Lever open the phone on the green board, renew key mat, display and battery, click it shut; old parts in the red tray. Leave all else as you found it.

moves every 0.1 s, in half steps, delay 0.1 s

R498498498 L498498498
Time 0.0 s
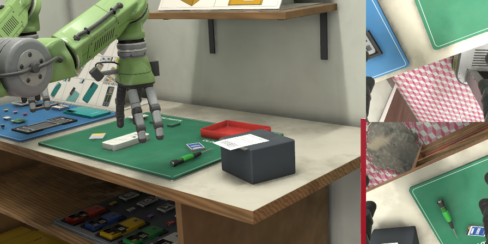C514 R474574562500600500462500593126t518426647i518574647m482574647r482426647e430529501 L398574653500600500538500407126t518574647i518426647m482426647r482574647e377536583

B502500505
B507499517
R500500498 B514498533
B521498549
B527498561
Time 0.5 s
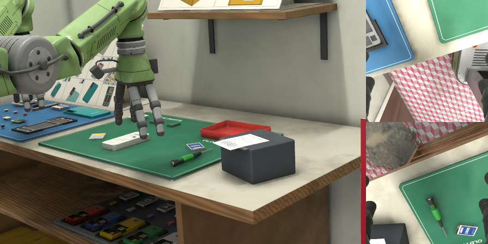C514 R473573570500600500456500590126t518426647i518574647m482574647r482426647e433529505 L392573655500600500544500410126t518574647i518426647m482426647r482574647e376535584

B530497568
L502500500 B531497571
B529498569
B527498563
B522498551
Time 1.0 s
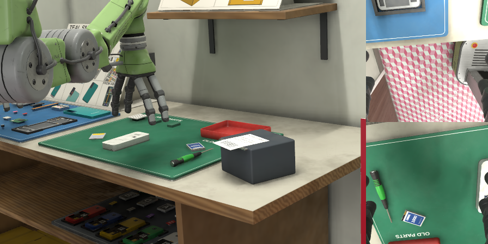C514 R471574599500600500436500576126t518426647i518574647m482574647r482426647e446529526 L371574662500600500565500424126t518574647i518426647m482426647r482574647e373535589

B516498537
B508499521
hold
hold
hold
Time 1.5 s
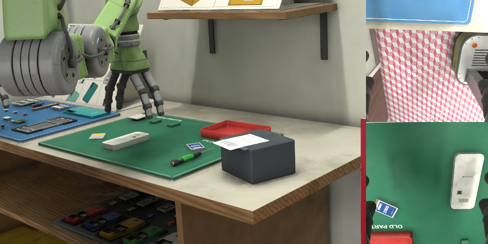C514 R467573609500600500429500570126t518426647i518574647m482574647r482426647e451529536 L362574663500600500571500430126t518574647i518426647m482426647r482574647e370535590

hold
hold
R509504488500484500500t500503500i500498500m500498500r500502500
R513506473500464500500t500508500i500492500m500492500r500508500
R518506457500446500500t500512500i500488500m500488500r500512500e502516470 Le500498500
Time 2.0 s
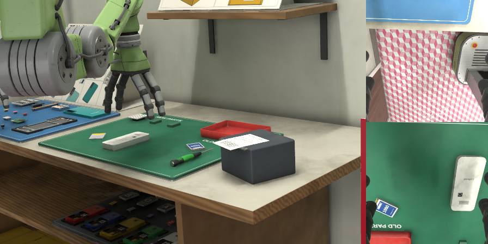C514 R468574608500600500423500564126t518428647i518572647m482572647r482428647e451529535 L362574663500600499571500430126t518574647i518426647m482426647r482574647e370535590

R525508449500436500500t500510500i500489500m500489500r500511500
R527512447500430500500t500508500i500489500m500489500r500511500
R529512447500426500500t500505500i500489500m500489500r500511500
R529512445500424500500t500505500i500489500m500489500r500511500
R527512445498424500500t500506500i500489500m500489500r500511500
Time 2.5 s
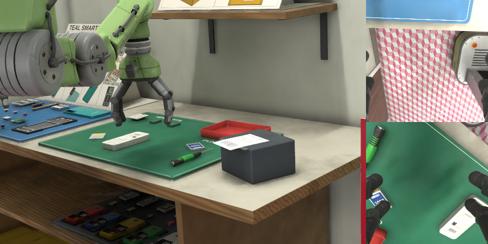C514 R475577595500600500400500509095t518443647i518554647m482554647r482446647e451531525 L362574663500600500571500430126t518574647i518426647m482426647r482574647e370535590

R527512445498424498500t500507500i500489500m500489500r500511500
R529514445500424500500t500508500i500496500m500496500r500504500
R529514445500424500500t500508500i500496500m500496500r500504500
R527512445500424500500t500509500i500496500m500496500r500504500
R527512445498424498500t500501500i500492499m500492499r500508499
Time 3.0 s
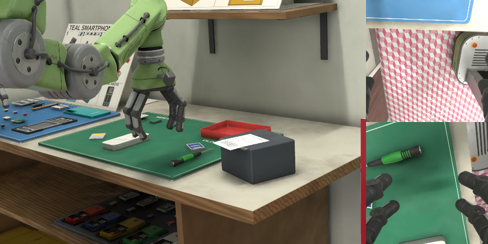C514 R483581580500600501422500438071t518456647i518542647m482542647r482458647e449535513 L362574663500600500571500430126t518574647i518426647m482426647r482574647e370535590

R529512445498424498500t500517497i500470493m500470493r500530493
R529514445500424500500t500503500i500500499m500500499r500500499
R527514445500424500500i500508501m500508501r500492501
R527512445500424500500
R529512445498424498500t500498500
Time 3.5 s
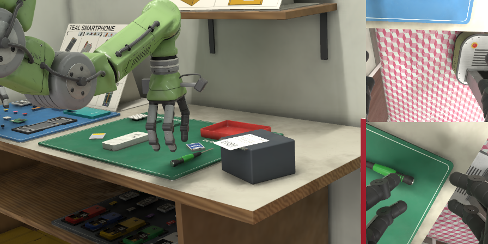C514 R490584568500600501473500404059t518461647i518536646m482536646r482464646e447537506 L362574663500600500571500430126t518574647i518426647m482426647r482574647e370535590

R527512447498426500500
R525512449500428500500
R524510453500434500500
R520508459500444498500
R514506471500460498500
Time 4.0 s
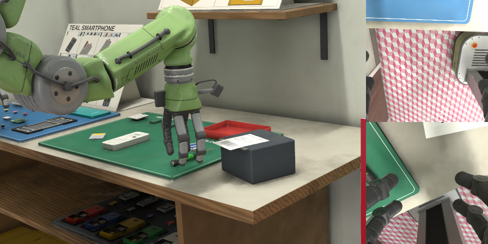C514 R497587555500600500535500406064t518460647i518540647m482540647r482460647e444537501 L362574663500600500571500430126t518574647i518426647m482426647r482574647e370535590

R509504480498474500500
R505502488498486500500
hold
hold
hold
hold
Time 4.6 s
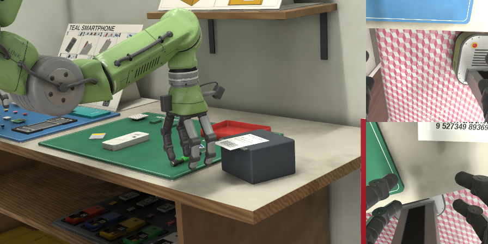C514 R499588552500600500551500414064t518460647i518540647m482540647r482460647e443537500 L362574663500600500571500430126t518574647i518426647m482426647r482574647e370535590

hold
hold
R498498496
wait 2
R500500498
hold
R500502498 L500500498
Re498498498 Le500496498
